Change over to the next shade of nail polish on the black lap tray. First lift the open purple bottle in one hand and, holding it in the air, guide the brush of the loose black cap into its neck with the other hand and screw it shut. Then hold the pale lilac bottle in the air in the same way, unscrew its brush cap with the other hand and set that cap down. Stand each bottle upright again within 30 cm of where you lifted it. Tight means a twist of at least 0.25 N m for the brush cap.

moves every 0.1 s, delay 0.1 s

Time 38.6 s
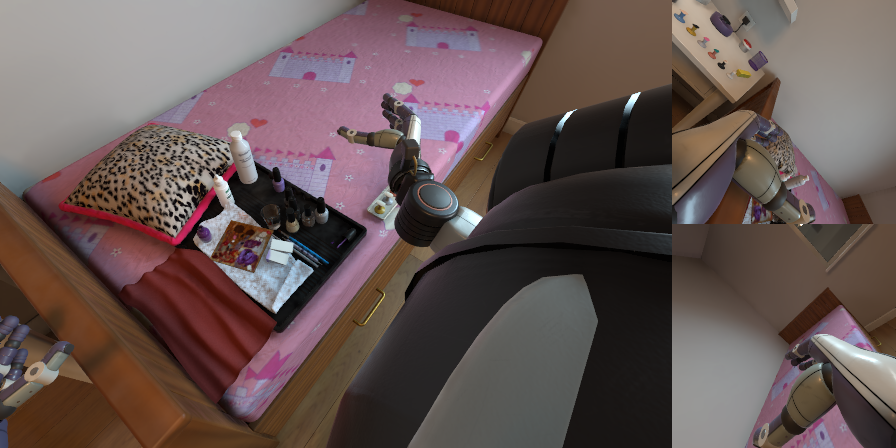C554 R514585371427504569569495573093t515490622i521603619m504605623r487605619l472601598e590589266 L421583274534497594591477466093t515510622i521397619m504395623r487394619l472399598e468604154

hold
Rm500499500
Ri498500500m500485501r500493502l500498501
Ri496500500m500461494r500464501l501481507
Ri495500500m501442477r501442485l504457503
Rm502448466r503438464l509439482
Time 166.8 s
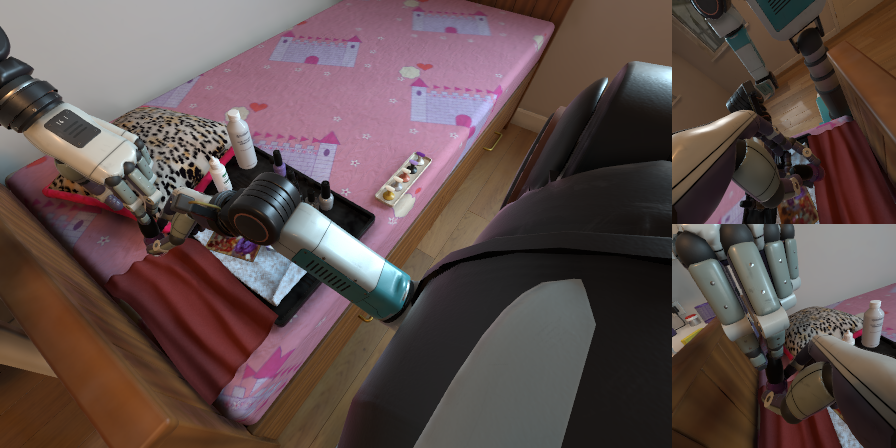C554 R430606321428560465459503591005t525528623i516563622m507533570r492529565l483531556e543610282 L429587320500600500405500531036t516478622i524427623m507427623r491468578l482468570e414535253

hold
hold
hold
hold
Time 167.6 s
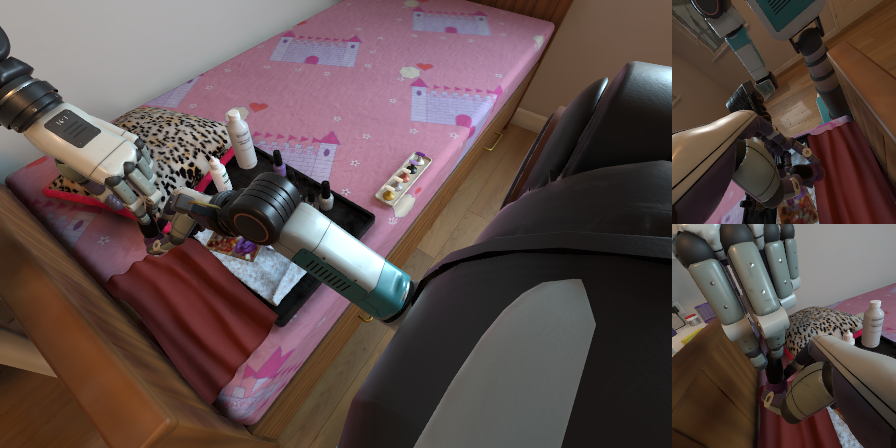C554 R430606321428560465459503591005t525528623i516563622m507532570r492529565l483531556e543610282 L429587320500600500405500531036t516478622i524427623m507427623r491468578l482468570e414535253

hold
hold
hold
hold
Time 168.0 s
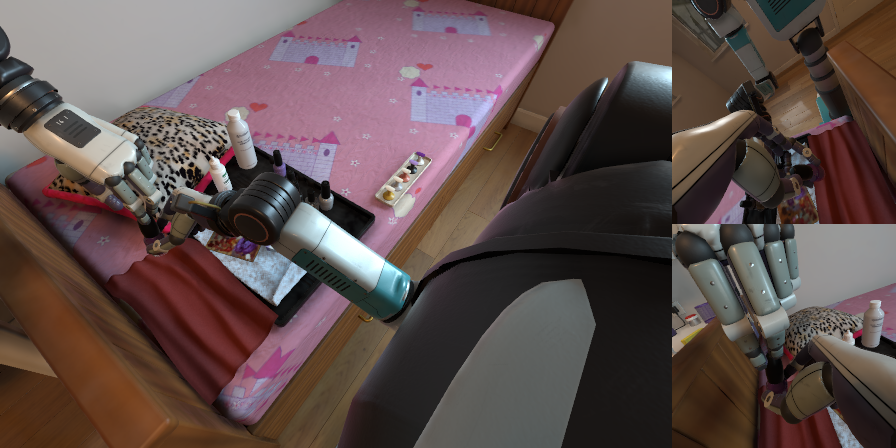C554 R430606321428560465459503591005t525528623i516563622m507533570r492529565l483531556e543610282 L429587320500600500405500531036t516478622i524427623m507427623r491468578l482468570e414535253

L500500501498492501500t499498500i500502499m500502500
L501501502497485502500t500497500i500504500
L501501502497483502500t500490498i499507499m499505499r500501496l501500498
L501500503497483502500t500499500i500501500m500501500r500500499l500500501
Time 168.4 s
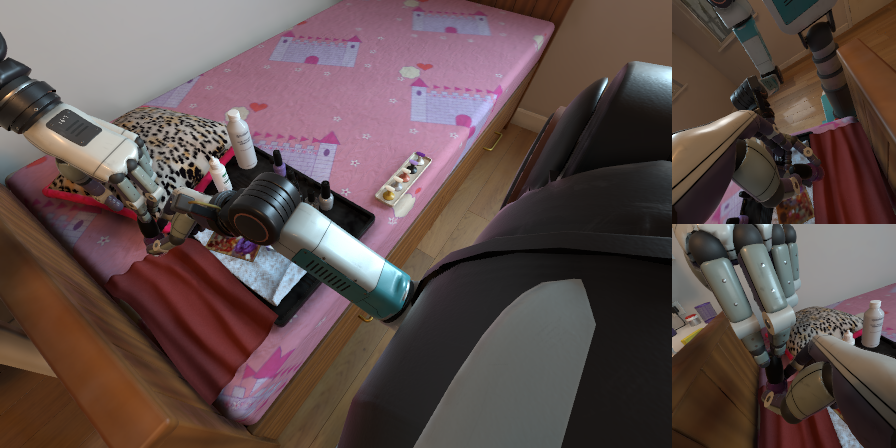C554 R430606321428560465459503591005t525528623i516563622m507532570r492529565l483531556e543610282 L429587321498600497402499520033t515477622i524429623m507429623r491468578l482468570e412536251

L501500503497483502500i500498500l500500501
L501500503497483502500r500500501e493497492
L500500503497483502500
L500500503497483502500
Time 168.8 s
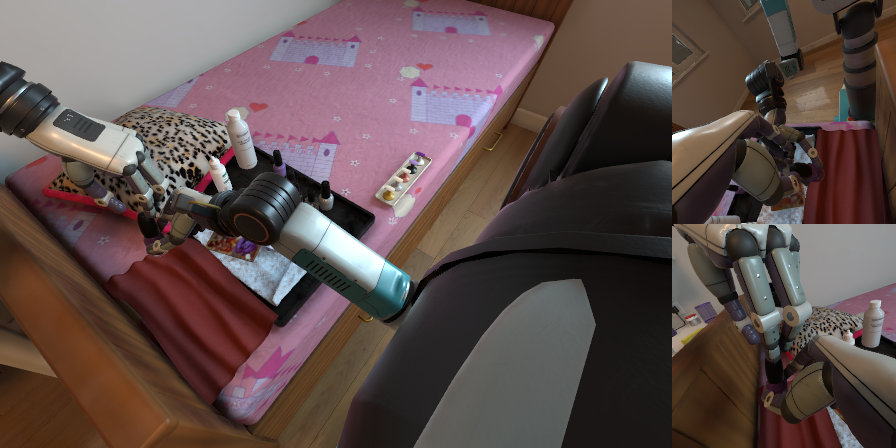C554 R430606321428560465459503591005t525528623i516563622m507533570r492529565l483531556e543610282 L429587322496600492400496493030t515475621i524430623m507430623r491468578l482468570e410536248

L500501502498483502500
L500501502498483502500
L501501502497483503500
L501501503497483503500
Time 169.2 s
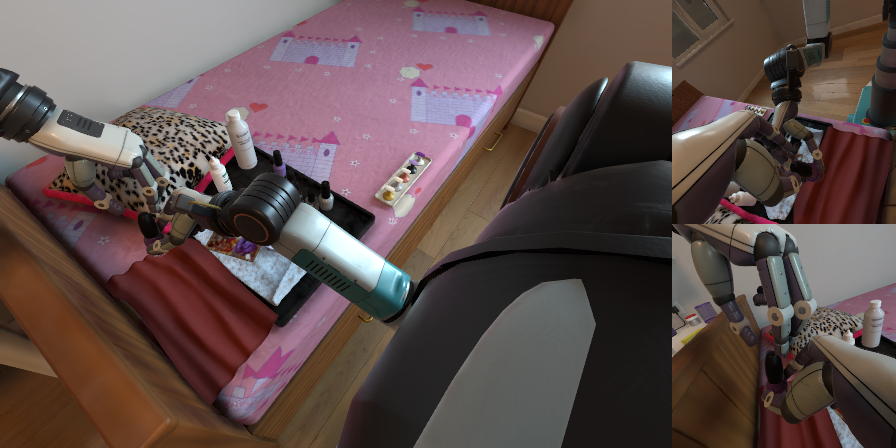C554 R430607321428560465459503591005t525528623i516563622m507533570r492529565l483531556e543610282 L429588323496599486406492468031t515476622i524429623m507430623r491468578l482468570e407535245

L500503502497484502500e495495494
L499508500498487501500
L499513498499492501500
L500517496
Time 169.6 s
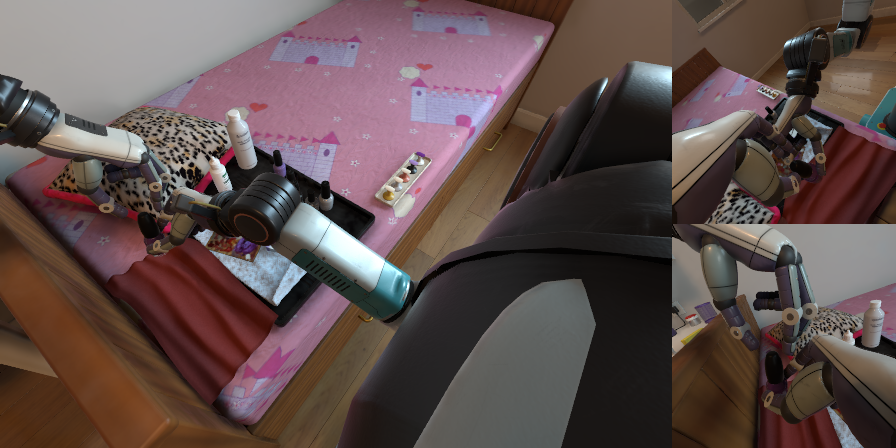C554 R430607321428560465459503591005t525528623i516563622m507533570r492529565l483531556e543610282 L429590324496598481416487447031t515476622i524429623m507430623r491468578l482468570e404534243

L500516495
L500512496
L500508498
L499505498m500496502
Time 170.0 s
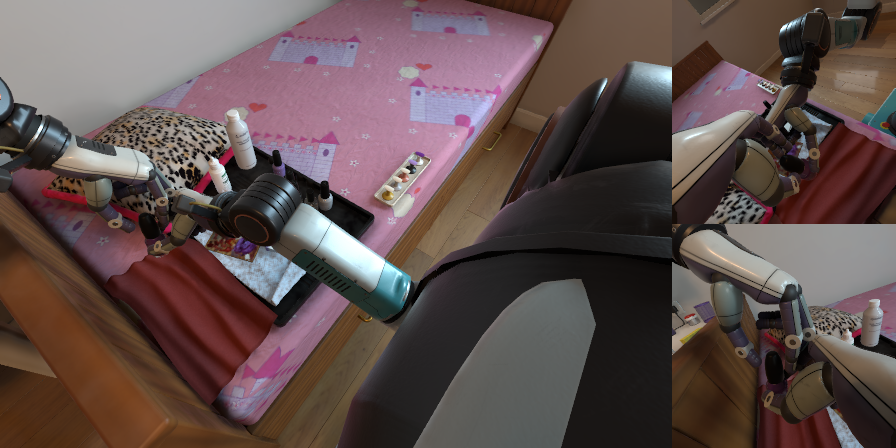C554 R430607321428560465459503591005t525528623i516563622m507533570r492529565l483531556e543610281 L428596322497598481418486445030t515476622i524429623m507432622r491468578l482468570e403538241

hold
Lm500494502
Lt500499501i500502500m500497502
Lt500495500i500505500m500502501
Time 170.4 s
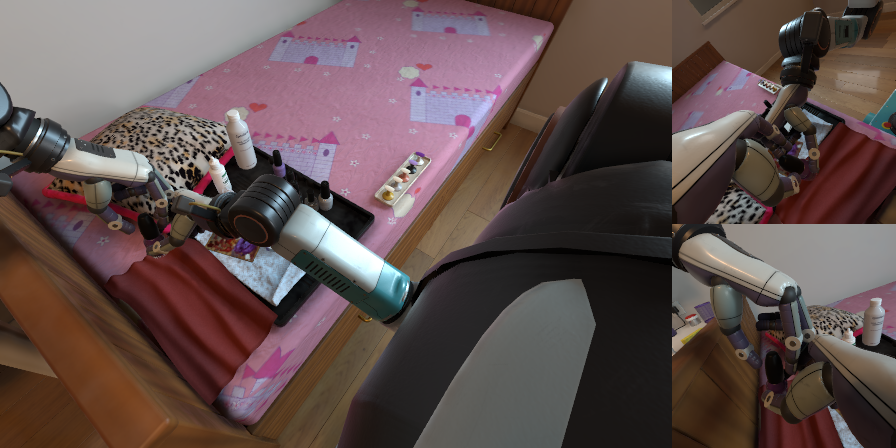C554 R429607321427559465459503591005t525528623i516563622m507533570r492529565l483531556e543610281 L428596322497598481418487444030t515476622i524429623m506433622r491468578l482468570e403538240

Lt500495500i500506500
Lt500495500i500506500m500502501
Lt500496500i500506499m500502501
Lt500501500i500506499m500497501
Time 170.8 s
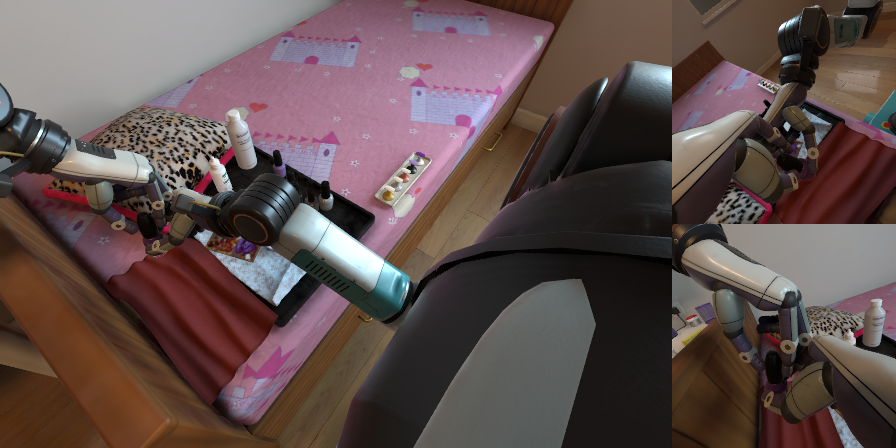C554 R429607321427559465459503591005t525528623i516563622m507533570r492529565l483531556e543610281 L428597322497598481418487444020t515471622i524435623m506437622r491468578l482468570e403538240

Lm500497501
Lt500495498i499500500m500501500
Lt501486496i499502500m500504499r500501496l501500498
Lt502479493i499506498m500507497l502501496
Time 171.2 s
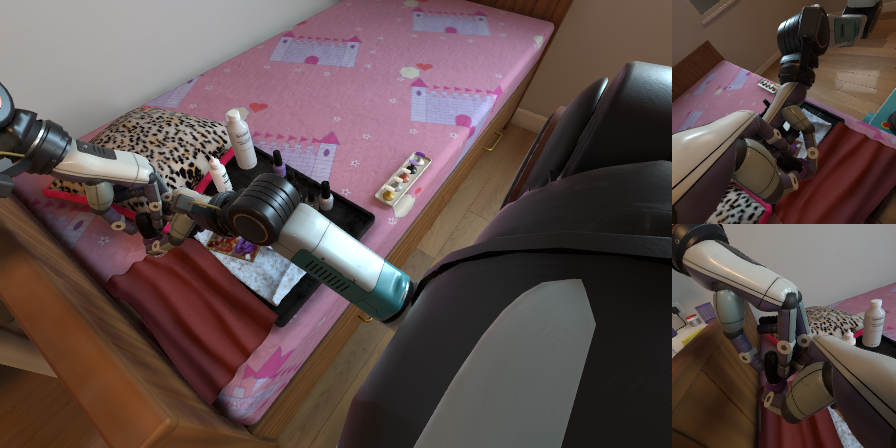C554 R429607321427559465458503591005t525528623i516563622m507533570r492529565l483531556e543610281 L428597322497598481418487444019t515472622i524439623m506438622r491468578l482468570e403538240

Rt499526490 Lt502480493i499509498m500508497r500501496
Lm499509496r500501496l502501496
Lt502482494r500501496l502501496
Lr500501496
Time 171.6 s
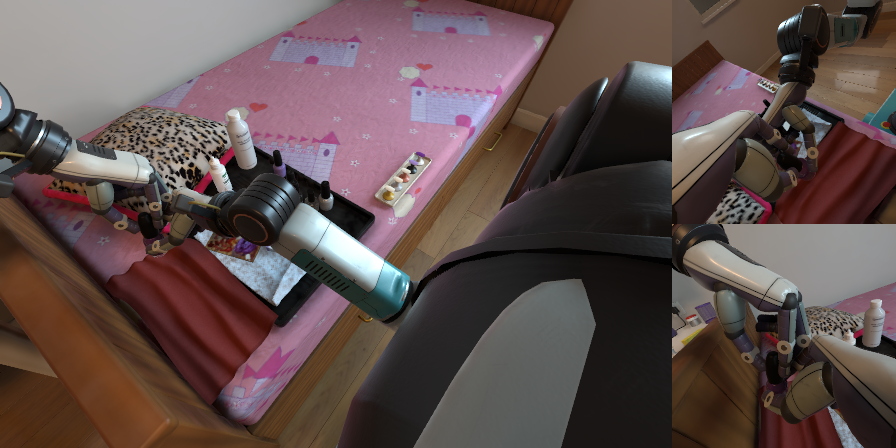C554 R429607321427559465458503591005t525528623i516563622m507532570r492529565l483531556e543610281 L428597322497598481418486444015t515469621i524438623m506438622r492470575l483469566e403538240

Lr500501496l501501496
hold
Lm500508497r500501496l500500497
Lr500501496
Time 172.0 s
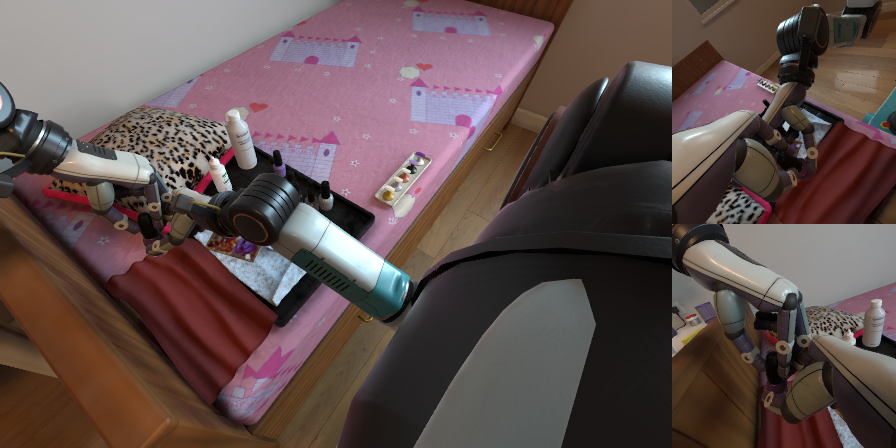C554 R429607321427559465458503591005t525528623i516563622m507533570r492529565l483531556e543610282 L428597322497598481418486444015t515469622i524439623m505439622r492471571l484471561e403538240

hold
Lr500500496l500499499
hold
Rt499520494i503481495
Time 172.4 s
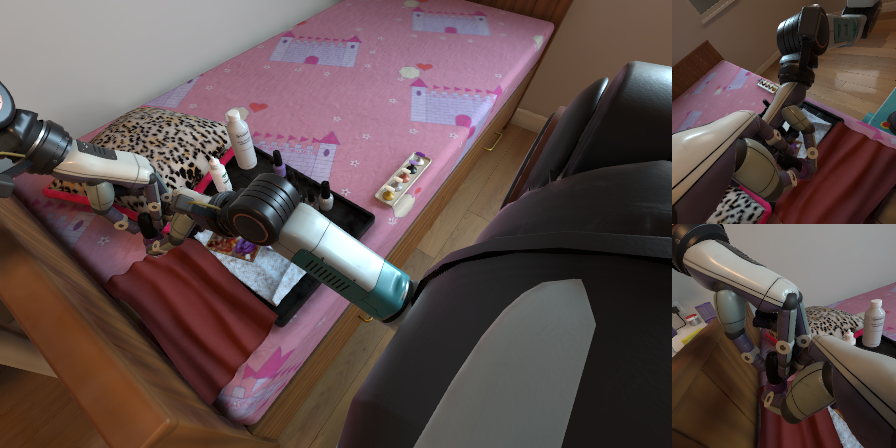C554 R429607321428559465458503591005t525528623i516563622m507533570r492529565l483531556e543610282 L428597322497598481418486444015t515469622i524439623m506439622r492472567l483470559e403538240

Rt500507499i501494499r500500499 Lr500500497l501499499
Rt500499500i500501500r500499500l500500499 L502500500
Rr499500500l499500500
R500499500t500500499i500501500r500500499l500500501 L500501500
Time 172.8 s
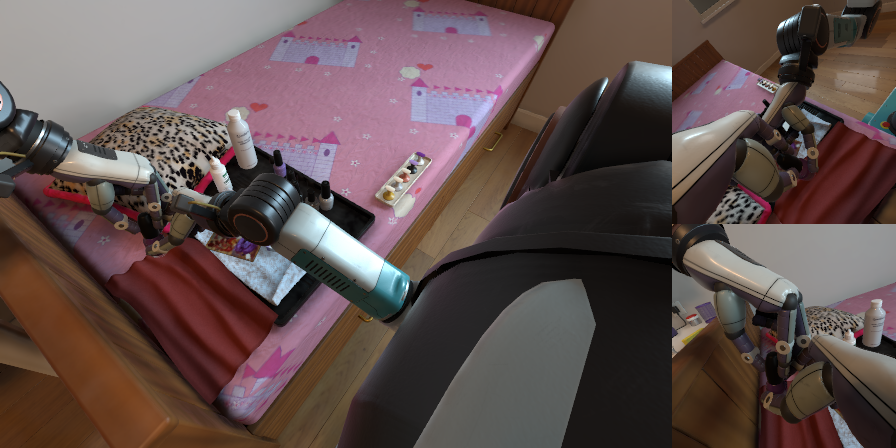C554 R429607321427559465458503591007t525526623i515564622m507533570r492529565l483531556e543610282 L428597322497598481418486445015t515469622i524439623m506439622r492471565l483469557e403538241

R500499500t500500499r500501500l500500501 L500501500
Rt500498499i500502500
Rt497494499i500507500m500500504r500500503l500500502 L501500500
Rt494495500i500509500m500500507r499501507l500499506
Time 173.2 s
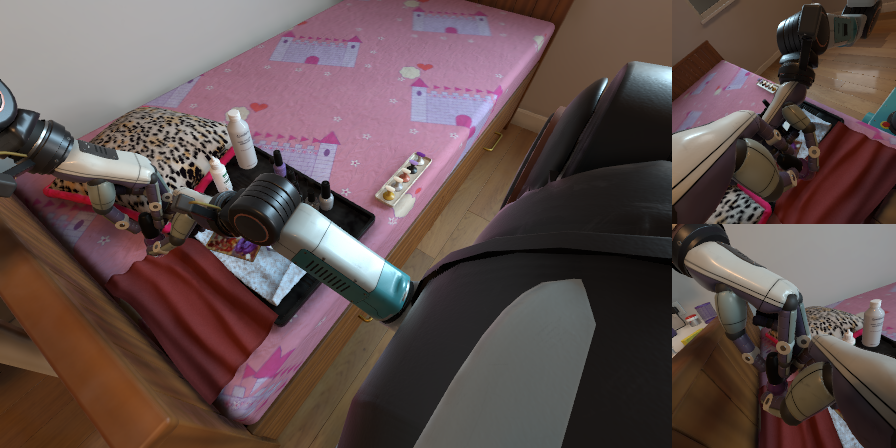C554 R430607321427559465459503591009t525525622i515566623m507533570r492529565l483531556e543610281 L429597322497598481418486445015t515469622i524439623m506439622r492471565l483469557e404538241

Rt493497500i500509500m500502511r499501506l500500510
Rt494500500m500502509l500500506
Rt496501500m500502506r500501503l500501507
Rt497501500m500502504r500501503l500501506
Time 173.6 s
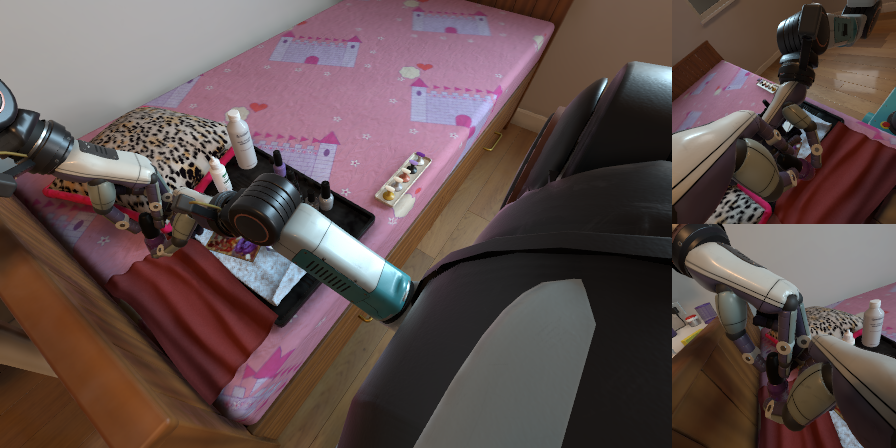C554 R430607321427559465459503591019t518521622i515576623m507534580r491530572l483531564e543610281 L429597322497598481418486445015t515469622i524439623m506439622r492471565l483469557e404538241

Ri499499500m500501503r500501503
Rm499501503r500501503l500501502
Ri500497501m499501503l500501502
Rl500501502 L500500499500499500500
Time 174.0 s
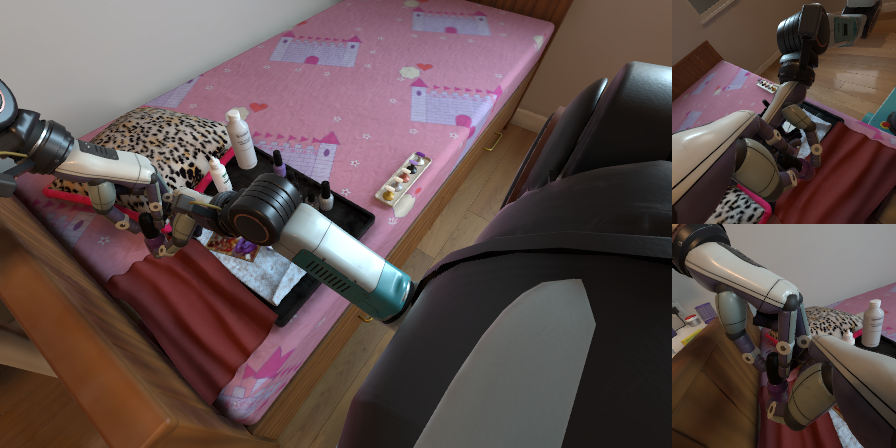C554 R430607321427559465459503591019t515522622i515576623m507535585r492531577l482531569e543610281 L429597322497598480418486445015t515469622i524439623m506439622r492471565l483469557e404538241

R500500500500500501500i500497500 L500500498502493501500
R501500500500500503500 L500500498505486501500e487496481
R501500500500500504500i500498500 L499499497506483501500
R501500500499500504500i500500499 L499499497506483501500
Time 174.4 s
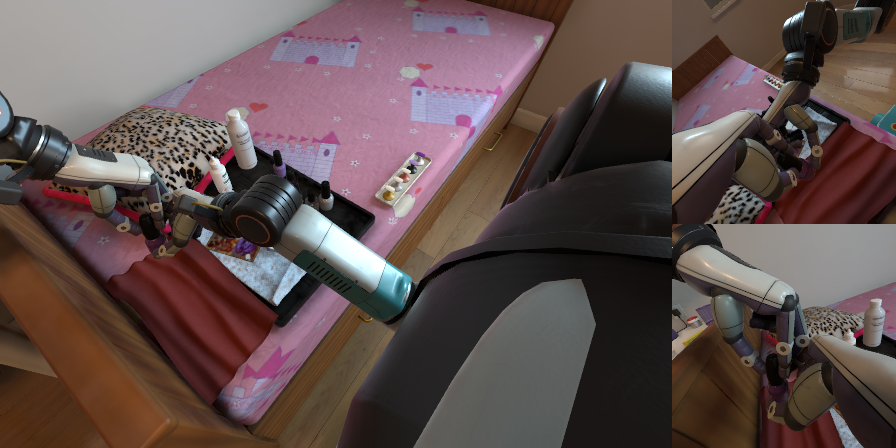C554 R430607321426557465459502591018t515522622i515573623m506536587r492532578l482532570e544610281 L429598322498599484424488436015t515469622i524439623m506439622r492471565l483469557e401538236

R501500500499500504500 L500500497506483501500i498509497r500500498
R501500500499500504500 L500500497506483501500
R501501500499500504500 L501499497506483501500
R501501500499500504500 L500499497506483501500e492490486
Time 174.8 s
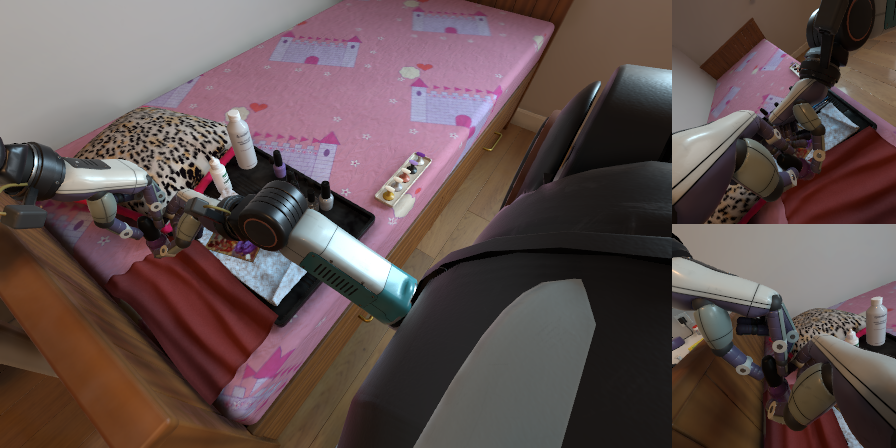C554 R430607321423552464458501591018t515522622i515573623m506536587r492532578l482532570e546610280 L428598321499600493444493417015t515469622i524438623m506439622r492471564l483469556e395536227

R501500500499500504500 L500499498506483501500
R500500500499500504500 L500500498506484501500
R500500500499500503500 L501499498504491500500
hold
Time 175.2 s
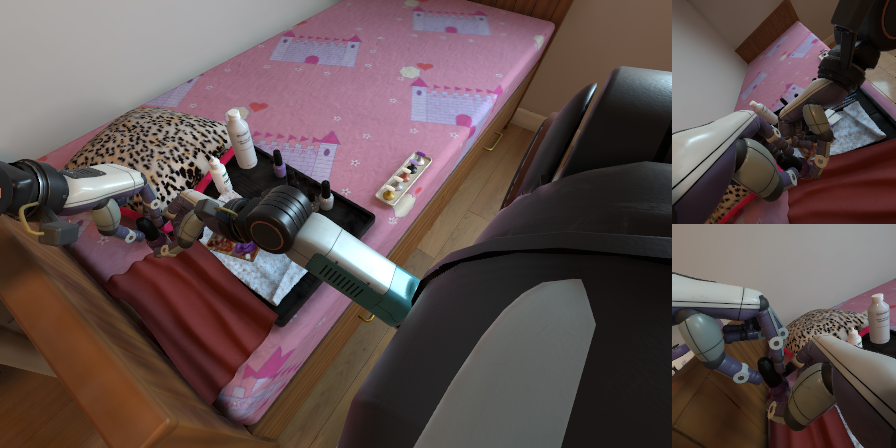C554 R430606321420547463458499591018t515522622i515573623m506536587r492532578l482532570e548610279 L428597320498600502467501406015t515469622i524438622m506439622r492471564l483469556e393532222

L500500500
hold
Lt501483494m500509496
hold
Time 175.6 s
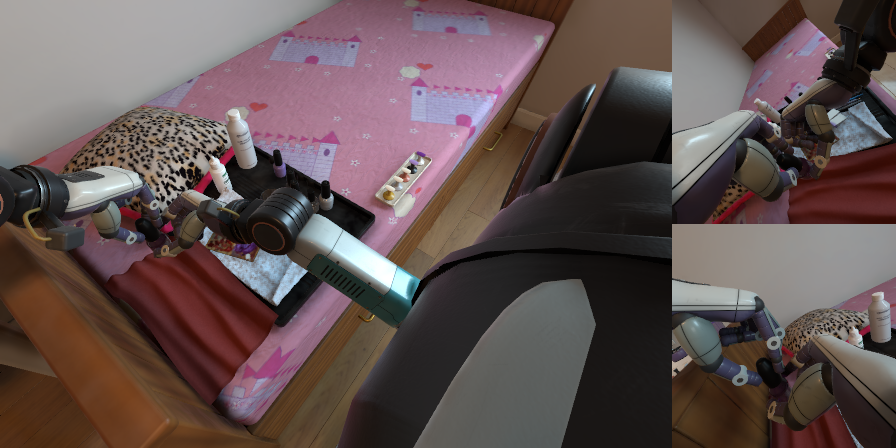C554 R430606321419546463458500591018t515522622i515573623m506536587r492532578l482532570e549610279 L428598320499600503469502405015t515469622i524438622m506439622r492471564l483469556e392532221

hold
hold
hold
hold
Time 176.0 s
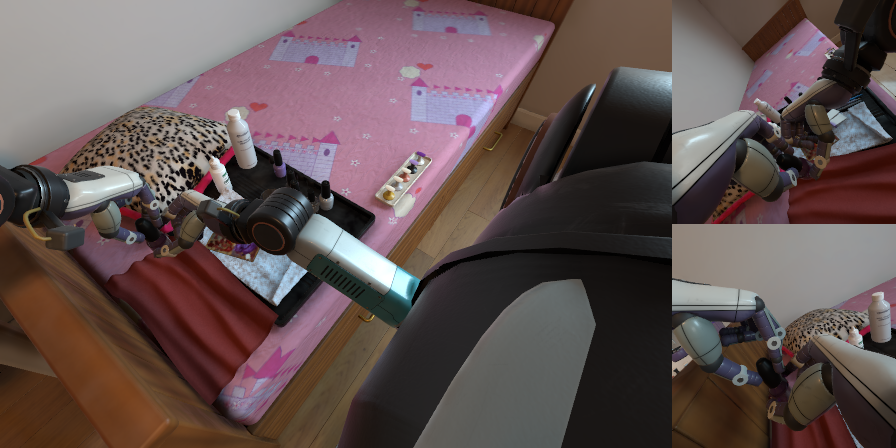C554 R430606321419546463458500591018t515522622i515573623m506536587r492532578l482532570e549610279 L428598320499600503469502405015t515469622i524438622m506439622r492471564l483469556e392532221

hold
R500499500 Lt501486495i499508498m500508496
R499500500
L500499500t501489497i499507499m500506498
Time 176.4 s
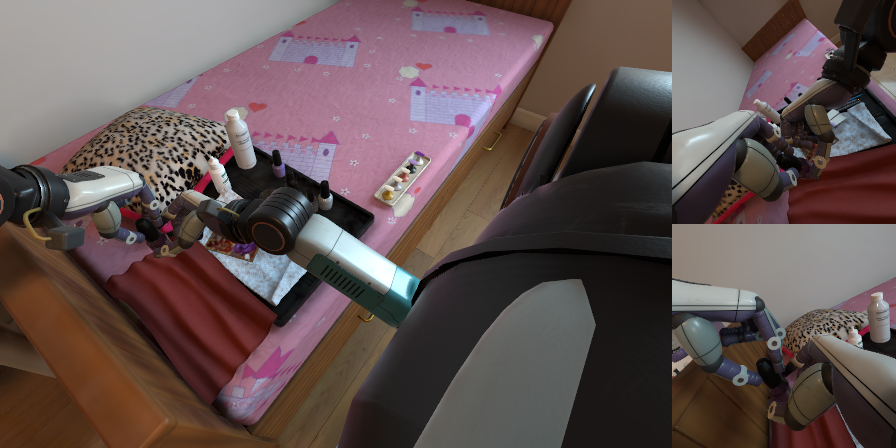C554 R430606321419546463458500591018t515522622i515573623m506536587r492532578l482532570e549610279 L428598320499600503469502405015t515469622i524438622m506439622r492471564l483469556e392532221

hold
hold
Lt501488496m500506497
hold
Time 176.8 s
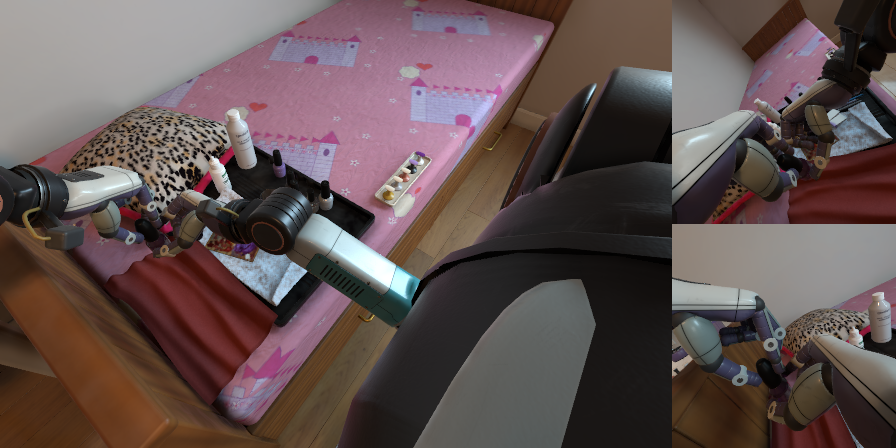C554 R429606321419546463458500591018t515522622i515573623m506536587r492532578l482532570e548610279 L428597320499600503469502405016t514470622i524439623m506439622r492471564l483469556e392532221

hold
hold
R501499500
hold
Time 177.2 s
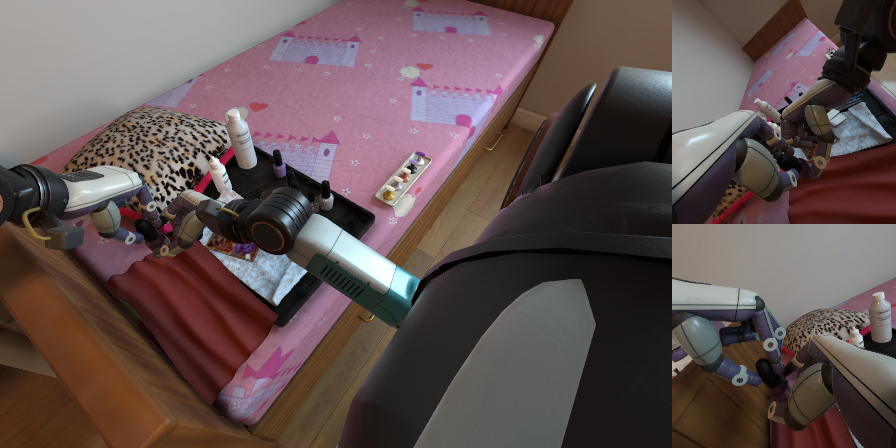C554 R429606321419546463458500591018t515522622i515573623m506536587r492532578l482532570e548610279 L428597320499600503469502405016t514470622i524439623m506439622r492471564l483469556e392532221

hold
hold
hold
hold
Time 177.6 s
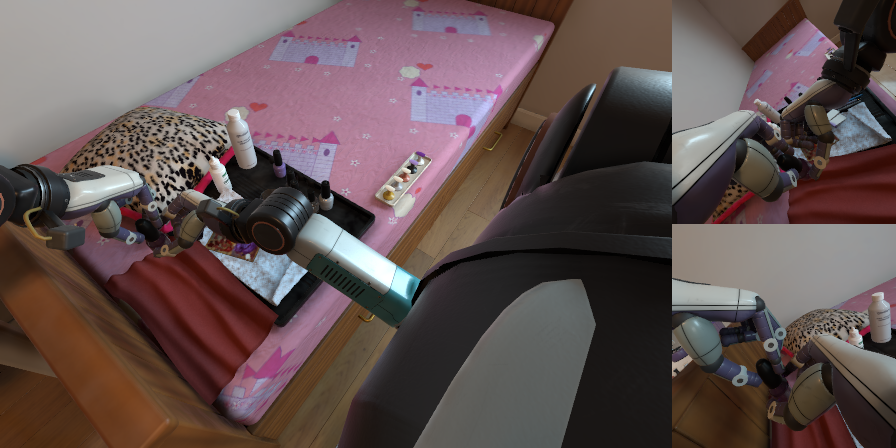C554 R430606321419546463458500591018t515522622i515573623m506536587r492532578l482532570e549610279 L428597320499600503469502405016t514470622i524439623m506439622r492471564l483469556e392532221

hold
hold
Lt502487496i499505499
hold
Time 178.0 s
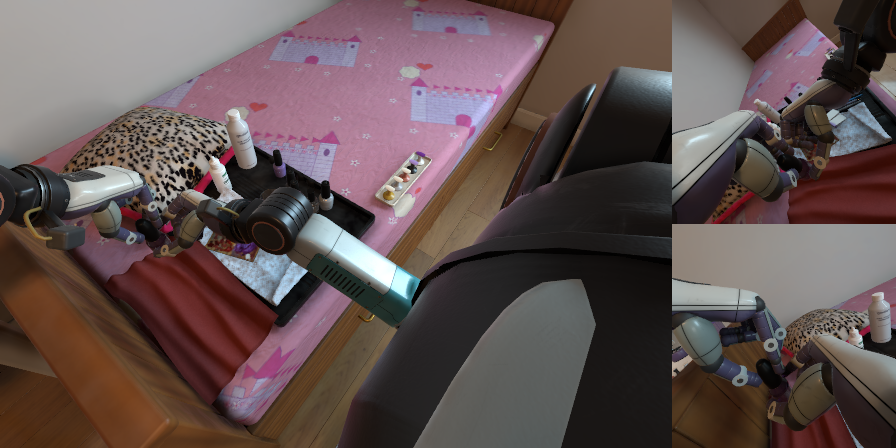C554 R430606321419546463458500591018t515522622i515573623m506536587r492532578l482532570e549610279 L428597320499600503469502405016t514470622i524439623m506439622r492471564l483469556e392532221

hold
hold
hold
hold
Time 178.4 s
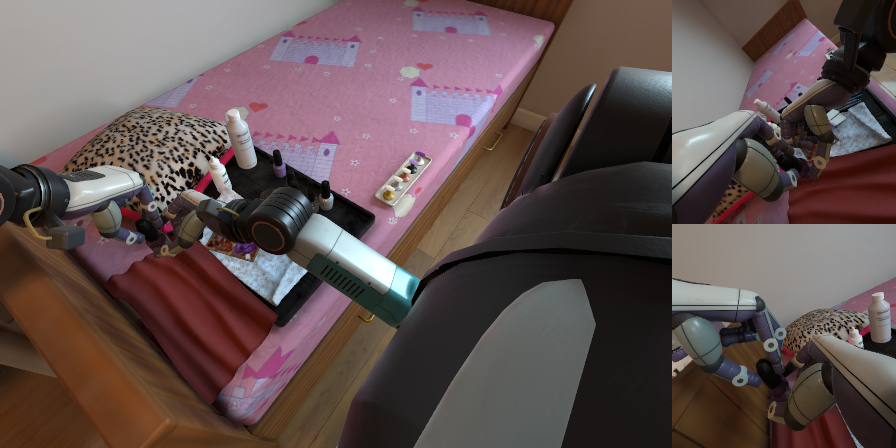C554 R430606321419546463458500591018t515522622i515573623m506536587r492532578l482532570e549610279 L428597320499600503469502405016t514470622i524439623m506439622r492471564l483469556e392532221

hold
hold
hold
hold
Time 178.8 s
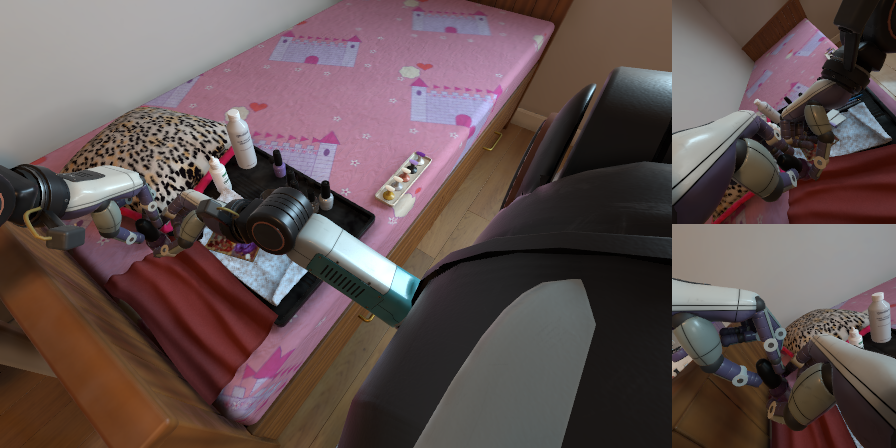C554 R430606321419546463458500591018t515522622i515573623m506536587r492532578l482532570e549610279 L428597320499600503469502405016t514470622i524439623m506439622r492471564l483469556e392532221

hold
hold
Lt503487496
R500500500 L500500500
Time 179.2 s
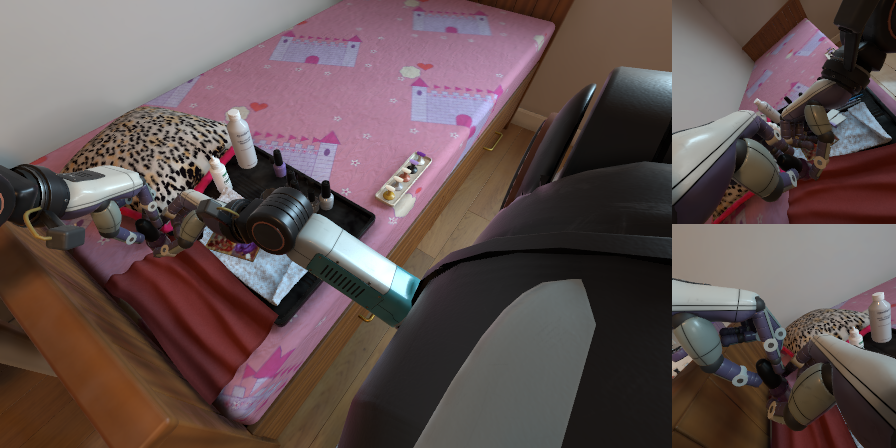C554 R430606321419546463458500591018t515522622i515573623m506536587r492532578l482532570e548610279 L428597320499600503469502405016t514470622i524439623m506439622r492471564l483469556e392532221

hold
hold
Lt502485495i498506498
hold
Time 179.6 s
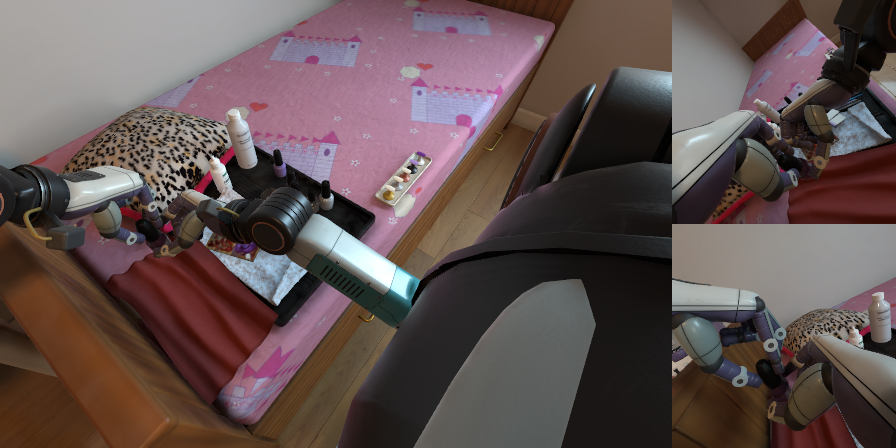C554 R430606321419546463458500591018t515522622i515573623m506536587r492532578l482532570e548610279 L428598320499600503469502405016t515470622i524439623m506439622r492471564l483469556e392532221

L500499500i498507498
L500499500500499500500m500506498
Li499508498
hold
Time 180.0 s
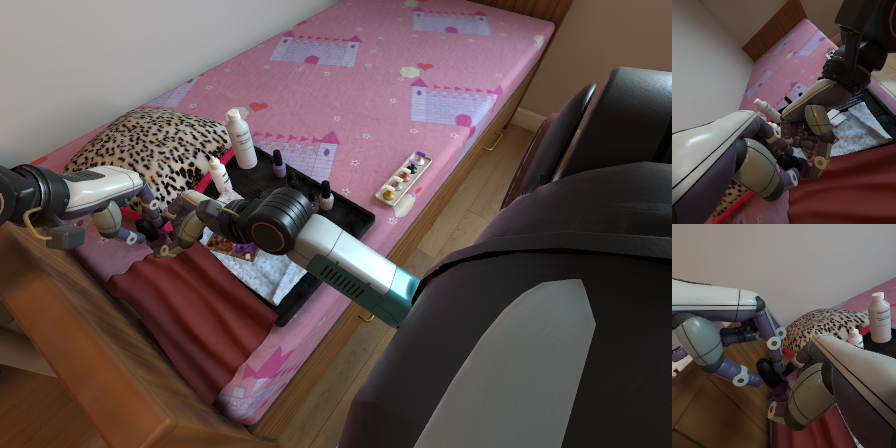C554 R430606321419546463458500591018t515522622i515573623m506536587r492532578l482532570e549610279 L428598320499600503470502405016t516469622i523438623m506439622r492471564l483469556e392532221

hold
hold
Lt501485495m499507497
Lt501484495
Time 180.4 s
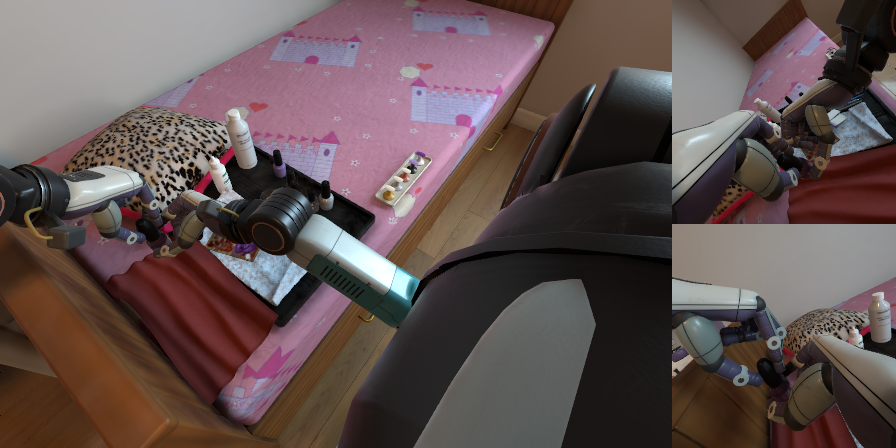C554 R430606321419546463458500591018t515522622i515573623m506536587r492532578l482532570e549610279 L428598320499600503470502405016t516469622i523438623m506439622r492471564l483469556e392532221

Li499509498m500508497
hold
hold
hold
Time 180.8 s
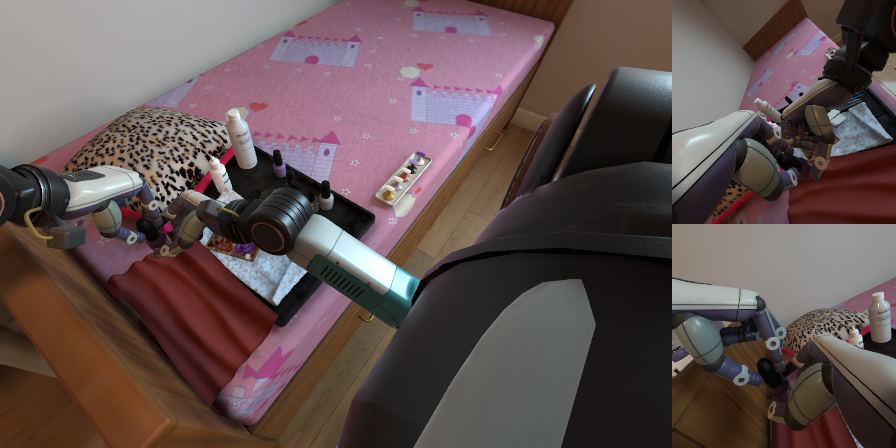C554 R430606321419546463458500591018t515522622i515573623m506536587r492532578l482532570e549610279 L428598320499600503470502405016t515469622i524438623m506439622r492471564l483469556e392532221

hold
hold
hold
hold
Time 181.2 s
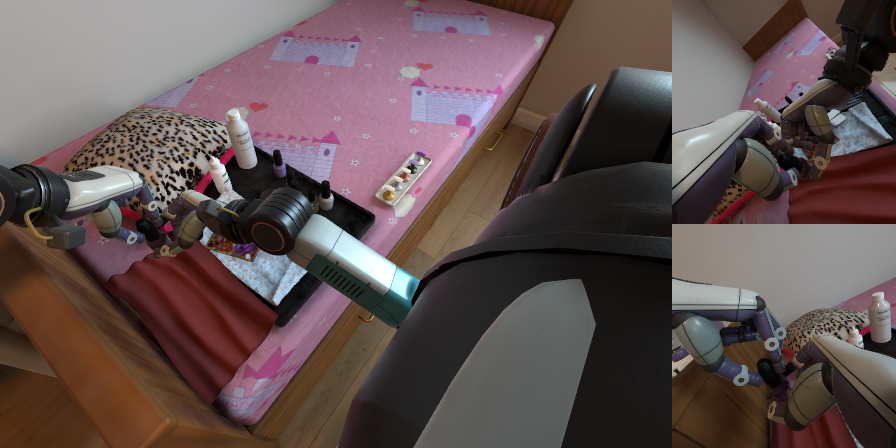C554 R430606321419546463458500591018t515522622i515573623m506536587r492532578l482532570e549610279 L428598320499600503470502405016t515469622i524438623m507439622r492471564l483469556e392532221

hold
hold
hold
hold
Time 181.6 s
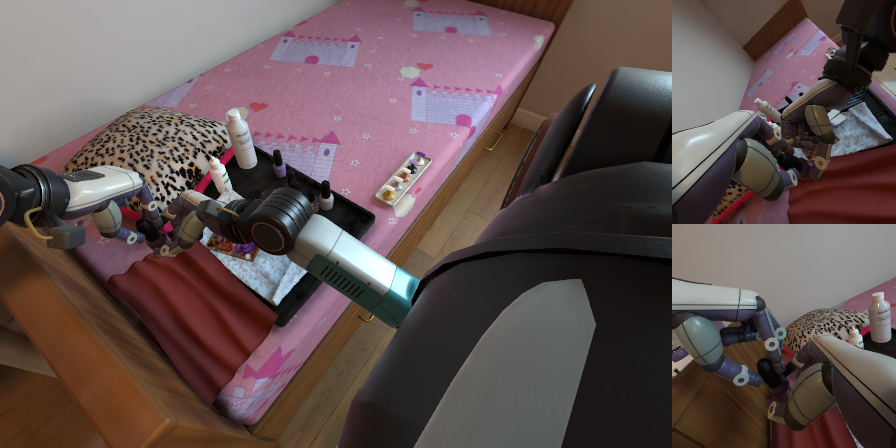C554 R430606321419546463458500591018t515522622i515573623m506536587r492532578l482532570e549610279 L428598320499600503470502405016t515469622i524438623m507439622r492471564l483469556e392532221

hold
Rt500503500i500492500
R501500499t500506500i501490499
hold
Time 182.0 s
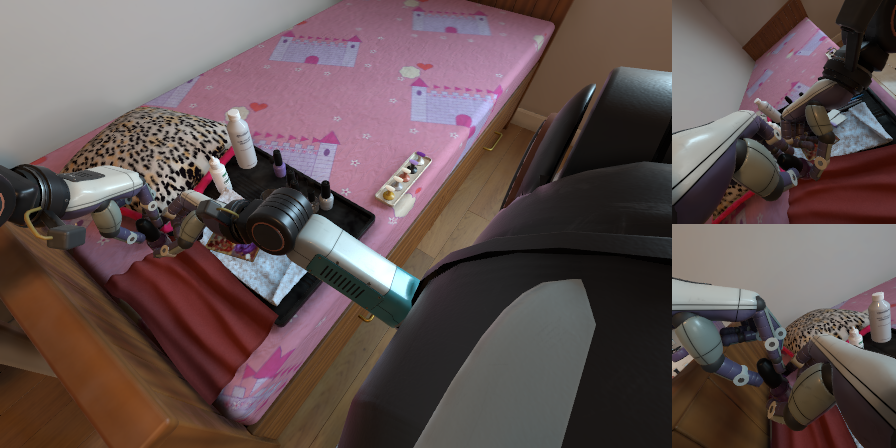C554 R430606321419546463458500591017t515522622i515572623m506536587r492532578l482532570e549610279 L428598320499600503470502405016t515469622i524438623m507439622r492471564l483469556e392532221

Rt500505500i500499500
R500499499t500504499i500496500
Rt501512496i502487498m501499497r500499497l501500498
Rt502520493i504477494m501498496r500499496l501499496
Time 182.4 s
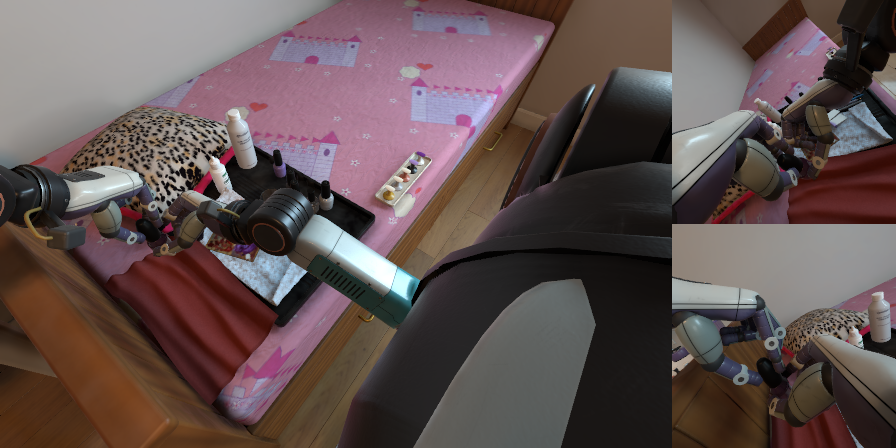C554 R430606320419546463458500591011t515526623i515568623m506536587r492532578l482532570e549610279 L428598320499600503470502405016t515469622i524438623m507439622r492471564l483469556e392532221

Rt502521492i504476493m501498496l502499496
Rt502523492i503475493m500498496r500499496l502499496
Ri503475493m500498496r500499496l502500496
Rm500498496r500499496l501499496 Lt501483494m499508496
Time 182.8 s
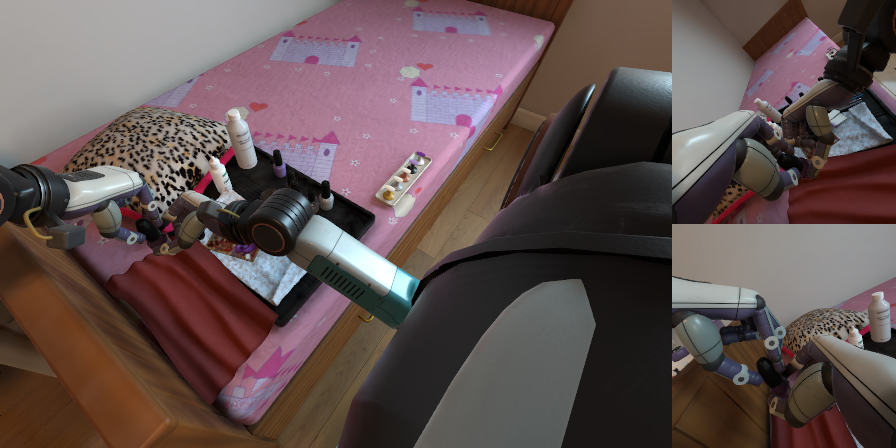C554 R430606320419546463458500591007t515528622i515565623m507534582r492531574l483531566e549610279 L428597320499600502470502405016t516469622i524438623m507439622r492471564l483469556e392532221

Ri504476493m500499496r500499496l501499496
Ri504477493m500499496r500499496l500499496 Lt500482493
Rm500499496r500499496
Rm500499496r500499496
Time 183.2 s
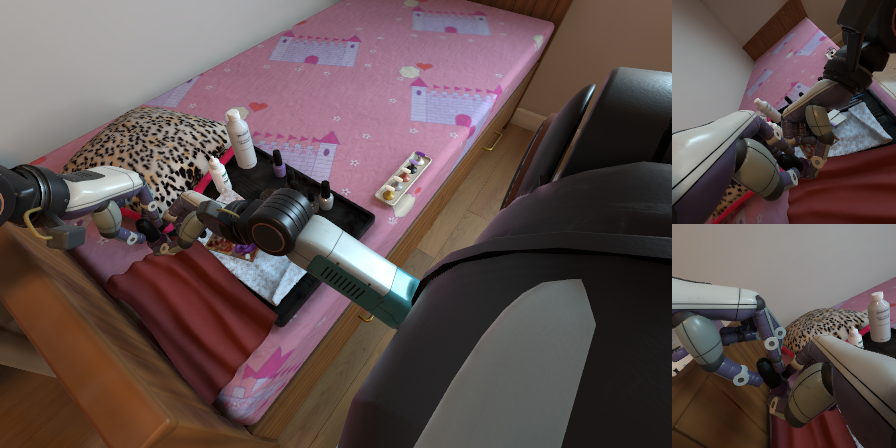C554 R430606321419546463458500591006t515527622i515565623m507532578r492529570l484530561e549610279 L428597320499600502470502405015t516469622i524438623m506440622r492471564l483469556e392532221

Rm500499496r500499496l500501498 L499500500
hold
Rt503524491m500500497r500500496
hold
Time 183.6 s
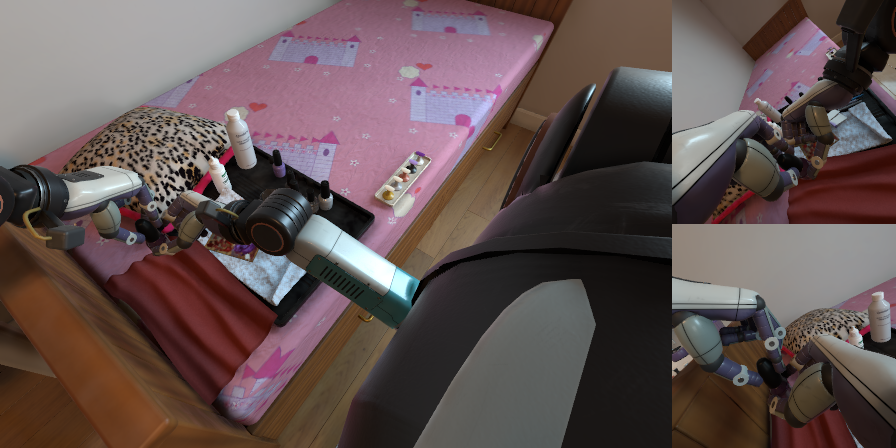C554 R429606320419546463458500591006t515527622i516565623m507531573r492528566l483531557e548610279 L428597320499600502470502405015t516469622i524438623m506440622r492471564l483469556e392532221

hold
R502499500m500501498
hold
hold
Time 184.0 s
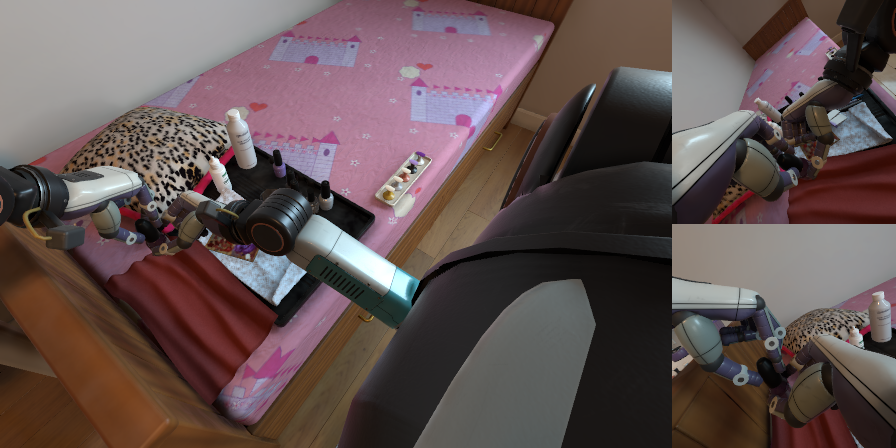C554 R430607321419546463458500591006t516527622i516565623m507532571r492528565l483531557e549610279 L428597320499600502470502405015t516469622i524438623m506440622r492471564l483469556e392532221

hold
R500500499
hold
hold
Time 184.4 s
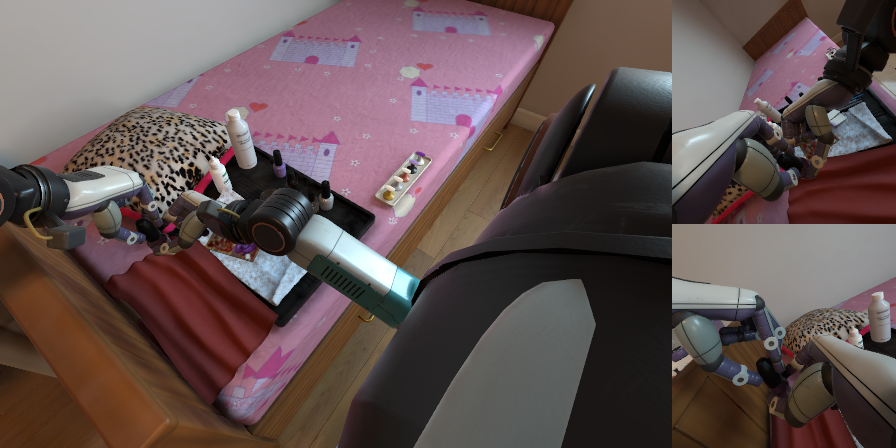C554 R430607321419546463458500591006t516527622i516565623m507532570r492528565l483531557e549610279 L428597320499600502470502405015t516469622i524438623m506440622r492471564l483469556e392532221

hold
hold
hold
Lt499483494
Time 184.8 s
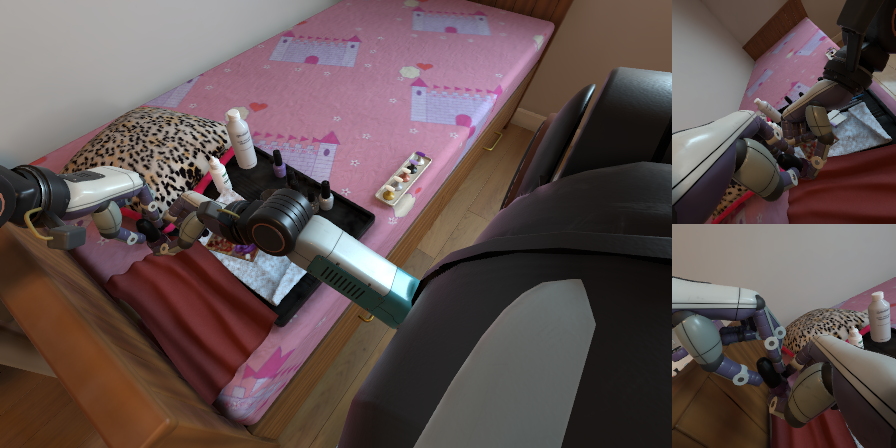C554 R430607320419546463458500591006t516527622i516565623m507532570r492528565l483531557e549610279 L428598320499600502470502405015t516469622i524438623m506440622r492471564l483469556e392532221

hold
hold
hold
hold
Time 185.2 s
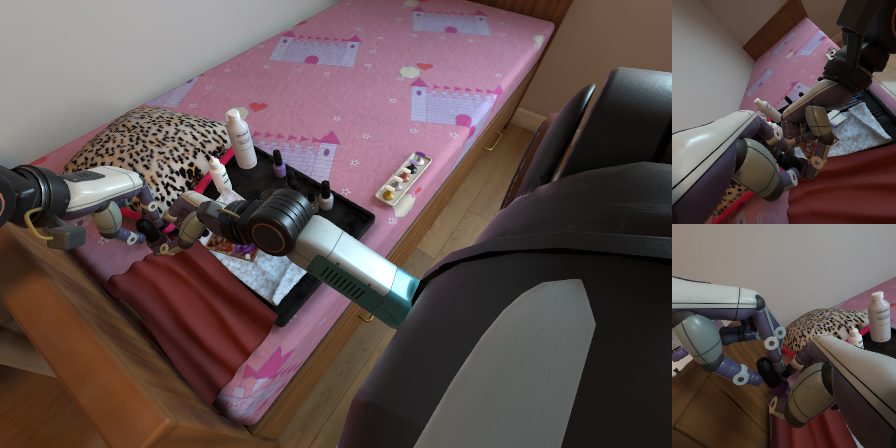C554 R430607320419546463458500591006t516527622i516565623m507532570r492528565l483531557e549610279 L428598320499600502470502405015t516469622i524438623m506439622r492471564l483469556e392532221

hold
hold
hold
hold
